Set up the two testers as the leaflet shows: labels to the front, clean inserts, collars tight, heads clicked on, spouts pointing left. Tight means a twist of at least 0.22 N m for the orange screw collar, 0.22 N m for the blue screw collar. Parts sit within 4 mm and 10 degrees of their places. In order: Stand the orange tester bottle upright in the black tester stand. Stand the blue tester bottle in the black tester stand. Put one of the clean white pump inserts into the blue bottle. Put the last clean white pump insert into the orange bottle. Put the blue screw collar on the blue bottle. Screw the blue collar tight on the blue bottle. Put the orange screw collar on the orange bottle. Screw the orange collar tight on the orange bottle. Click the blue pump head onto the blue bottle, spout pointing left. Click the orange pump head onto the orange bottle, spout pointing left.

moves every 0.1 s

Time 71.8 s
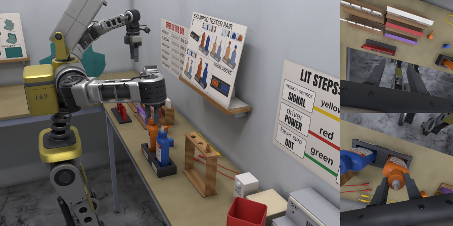C524 R479654578500600500429500570035e484591507 L453611672500600500541500409048e394581705

R500500500500557500500e499495501
R500500500500558500500
R500500500500558500500
R500500500500558500500
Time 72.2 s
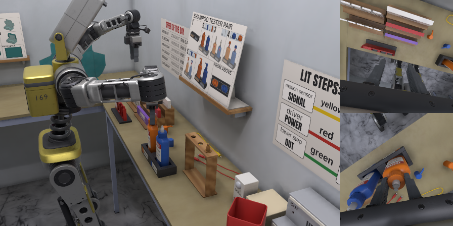C524 R479655579500600500505500600035e483590507 L453611672500600500541500409048e394582705

R500500500500558500500e500497500
R500500500500558500500
R500500500500558500500e499494500
R500500499500558500500
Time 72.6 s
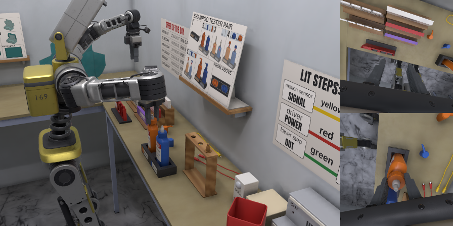C524 R479655579500600500579500562035e483588507 L453612672500600500541500409048e394582705

R499500500500557500500
R499500500500557500500
R499500500500558500500e500496501
R500500500500558500500
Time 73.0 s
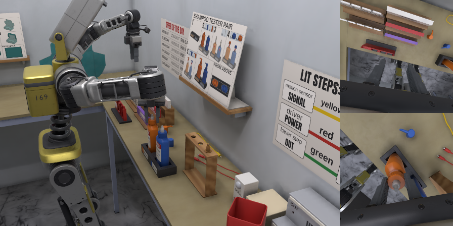C524 R479655579501600500598499482035e483587508 L453611672500600500541500409048e395581705

R500500500500558501500e499494501
R500501500500558501500
R499500500500558500500
R499500500500558500500
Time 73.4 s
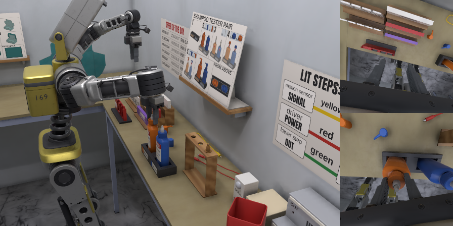C524 R479655579500600500552500414035e483585508 L453611672500600500541500409048e394582705

R500500500500558500500e499494501
R500500500500558500500
R500500500500558500500
R500501499500554500500
